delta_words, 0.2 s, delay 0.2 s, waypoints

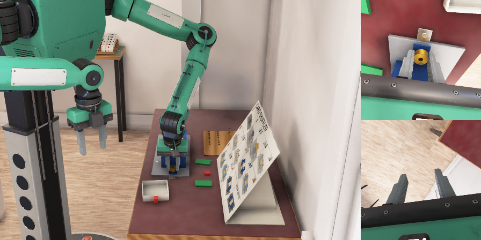R -235 571 1092, 1 100 1, 79 -1 62, 50. L -25 868 1500, 1 98 21, -100 0 4, 24. Base. Camera 902, 0 41 91, 100 0 0

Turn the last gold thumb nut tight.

R right 0 tipaway 0 L right 2 down 2 near 2 tipnear 3 ccw 12 tipright 1 open 7 B500500500
